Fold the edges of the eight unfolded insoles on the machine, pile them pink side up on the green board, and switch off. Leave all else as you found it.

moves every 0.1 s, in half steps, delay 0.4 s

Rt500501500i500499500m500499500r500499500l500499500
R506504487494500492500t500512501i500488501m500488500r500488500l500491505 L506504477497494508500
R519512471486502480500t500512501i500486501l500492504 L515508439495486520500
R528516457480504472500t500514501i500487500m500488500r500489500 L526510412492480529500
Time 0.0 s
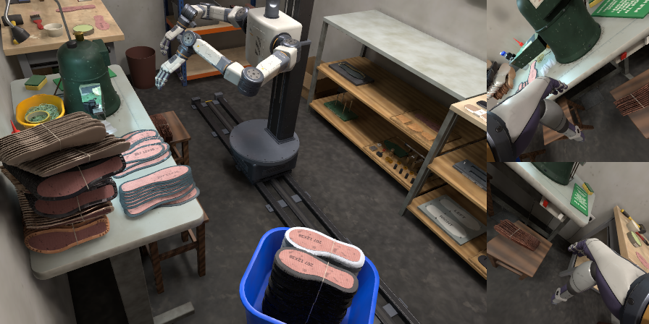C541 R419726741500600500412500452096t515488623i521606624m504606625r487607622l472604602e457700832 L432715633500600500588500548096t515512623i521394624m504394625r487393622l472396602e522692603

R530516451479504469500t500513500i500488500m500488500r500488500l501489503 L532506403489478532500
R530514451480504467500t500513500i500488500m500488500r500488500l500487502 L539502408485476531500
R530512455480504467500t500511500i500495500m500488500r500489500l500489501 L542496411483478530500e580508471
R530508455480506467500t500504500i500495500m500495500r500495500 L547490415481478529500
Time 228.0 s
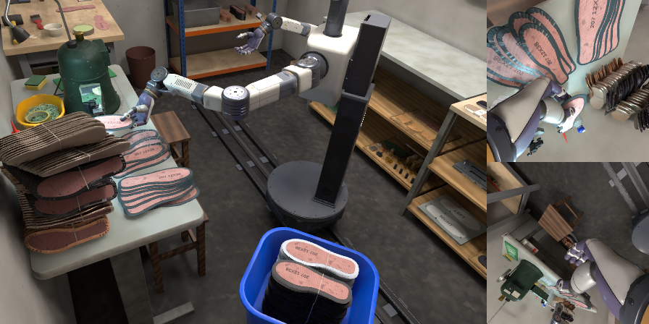C541 R507698716416498446491599511047t515516624i521578625m504577625r488578622l473580610e624697763 L408697527432492427495401515000t516461624i522446626m505448624r488451621l472450610e508674530

L448502522496508505500
L434504530496512505500
L440504528494512504500
L459502526
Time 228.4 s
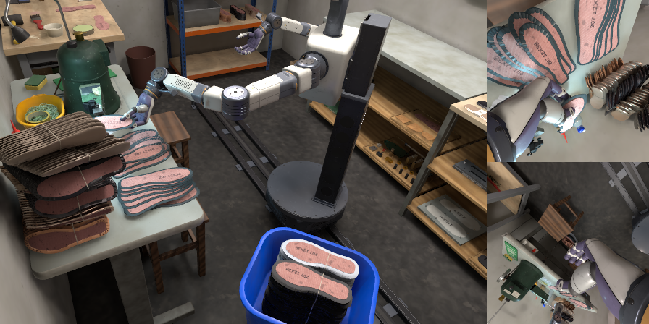C541 R507698716416498446491599511047t515516624i521578625m504577625r488578622l473580610e624697763 L408697527432492427495401515000t516461624i522446626m505447624r487450621l472450610e507674531

L481502525
L496506518
L499512508
L498512506500502500500
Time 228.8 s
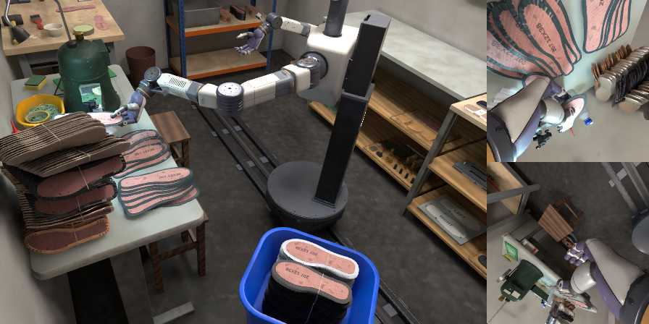C541 R507698716416498446491599511047t515516624i521578625m504577625r488578622l473580610e624697763 L397697532428488432499402518000t516461624i522446626m505447624r487450622l472450610e502675539

L497508508
L499504510
L499502510t498488495i499510496
L497500509t497488496i499509497m499500500
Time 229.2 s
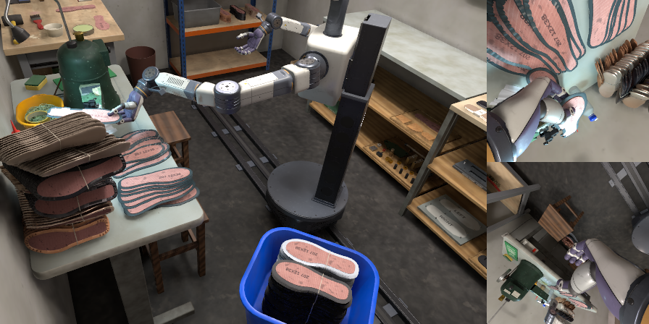C541 R507698716416498446491599511047t515516624i521578625m504577625r488578622l473580610e624697763 L395699535427487433500402519000t516461624i522445626m505448624r487451621l472450610e500676542

L497500508t498488495i498509497m500502499
L499498510500502500500i498508497m500500499
L499498508i499509497m500502499
L507498509500504500500
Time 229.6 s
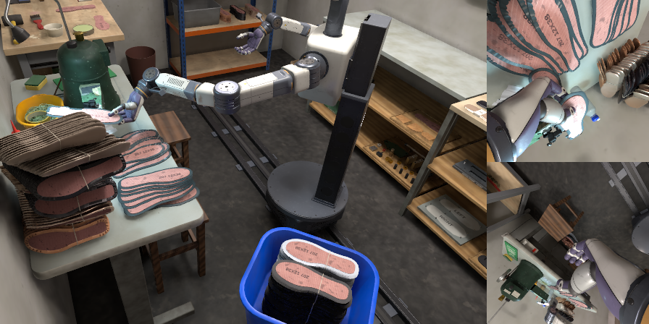C541 R507698716416498446491599511047t515516624i521578625m504577625r488578622l473580610e624697763 L394700537427487433500402519000t516461624i522445626m505448624r488452621l472450610e500676543

L514498507500504500500
L522500503500504500500
L523500502500504500500
L522502503e512490477
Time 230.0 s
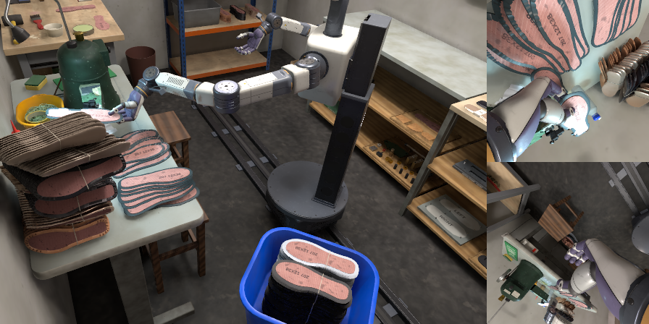C541 R507698716416498446491599511047t515516624i521578625m504577625r488578622l473580610e624697763 L394699539426487434500402519000t516461624i521445626m504448624r488452621l472450610e500676543

L521500505e508492484
L520498509500498500500
L521500512500496500500
L521500514500494500500
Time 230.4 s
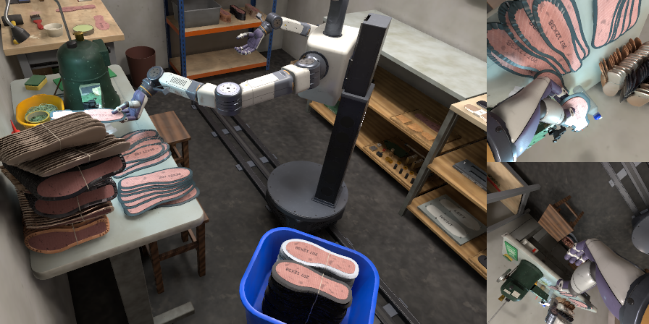C541 R507698716416498446491599511047t515516624i521578625m504577625r488578622l473580610e624698763 L398699540424487436501402518000t515462624i521446626m504448624r488452621l472450610e502675538

L521500514500492500500
L520500515500492500500
L520500515500492500500
L518500515500492500500
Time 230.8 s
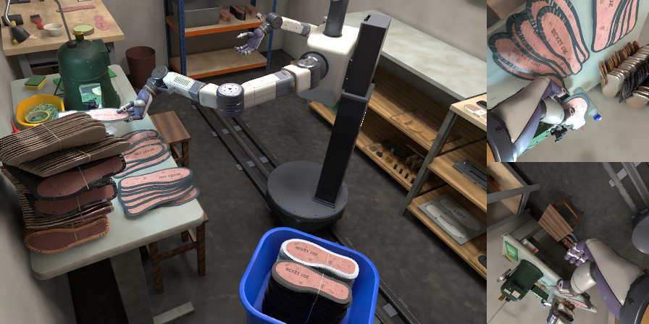C541 R507698716416498446491599511047t515516624i521578625m504577625r488578622l473580610e624698763 L402699541425487435501402518000t515462624i521446626m504448624r487451621l472450610e503675537

L519500513500492500500
L519500513500494500500
L520500509
L520500505500498500500
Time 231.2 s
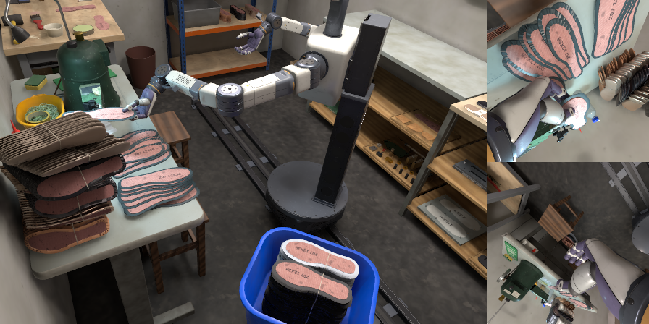C541 R507698716416498446491599511047t515516624i521578625m504577625r488578622l473580610e624698763 L406699544429488431499402518000t515462624i521446626m504448624r487451621l472450610e503675538

L518500502
L518500504
L519500507
L520500505
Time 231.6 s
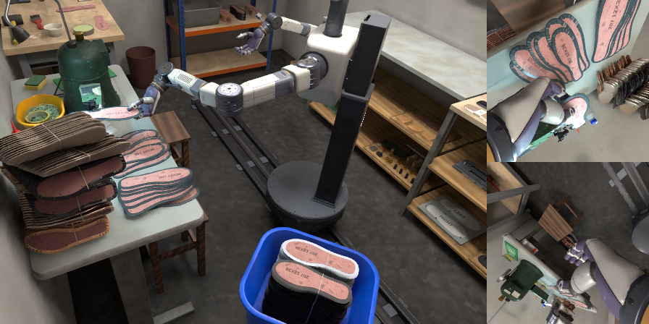C541 R507698716416498446491599511047t515516624i521578625m504577625r488578622l473580610e624698763 L410699547431488429499402518000t515462624i521446626m504448624r487451621l472450610e503675538

L518500502
L518502498
L519502494500504500500
L520500492500506500500
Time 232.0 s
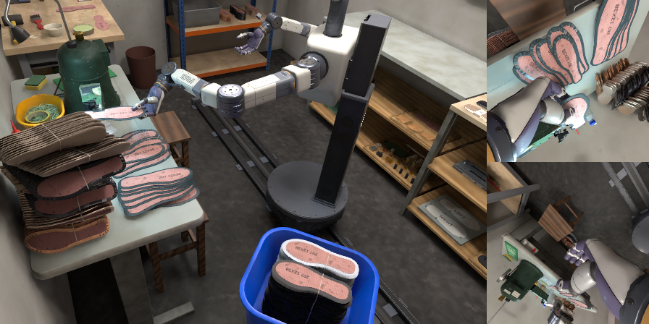C541 R507698716416498446491599511047t515516624i521578625m504577625r488578622l473580610e624698763 L414699547431488428499402518000t515462624i521446626m504448624r487451621l472450610e504675536

L520498490499506502500
L518500496499504502500
L516500497
L515500499500502500500
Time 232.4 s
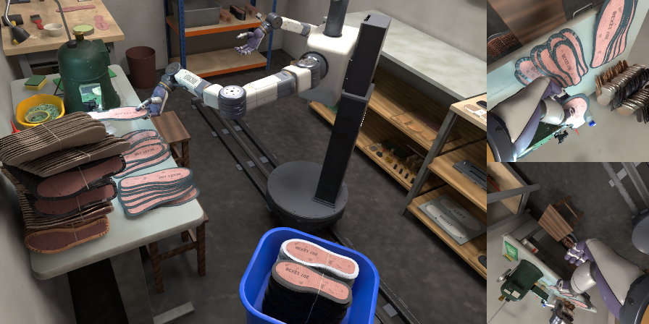C541 R507698716416498446491599511047t515516624i521578625m504577625r488578622l473580610e624698763 L418700547430488430499402518000t515462624i521446626m504448624r487451621l472450610e507675532

L516500497500504500500
L516500497
L513500498
L507500498
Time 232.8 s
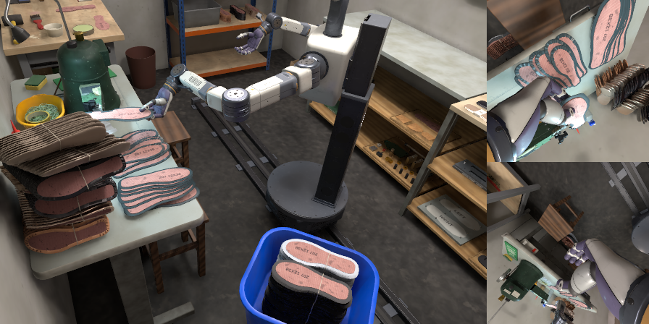C541 R507698716416498446491599511047t515516624i521578625m504577625r488578622l473580610e624698763 L421699546428487431500402519000t515462624i521446626m504448624r487451621l472450610e509675528

hold
hold
hold
L502500501500502500500
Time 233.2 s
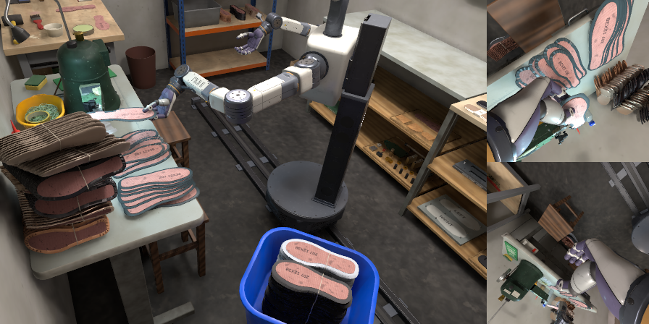C541 R507698716416498446491599511047t515516624i521578625m504577625r488578622l473580610e624698763 L424699546427487433500402518000t515462624i521446626m504448624r487451621l472450610e511675527

L508500496
L522498486
R500500500 L537496479
L548492477501500498500
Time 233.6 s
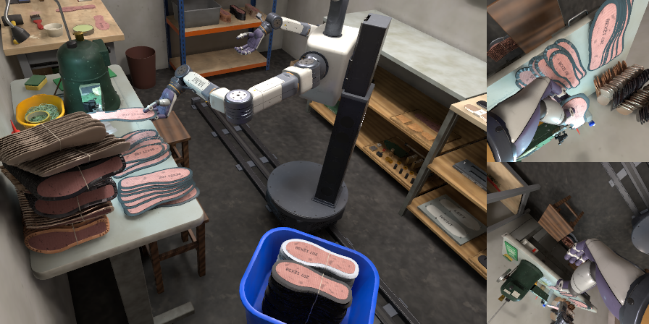C541 R507698716416498446491599511047t515516624i521578625m504577625r488578622l473580610e624698763 L424699546427487433500402518000t515462624i521446626m504448624r487451621l472450610e511675526

L555488481
R497500501 L564480486500502500500
L558478497499506502500
L540478514500516500500
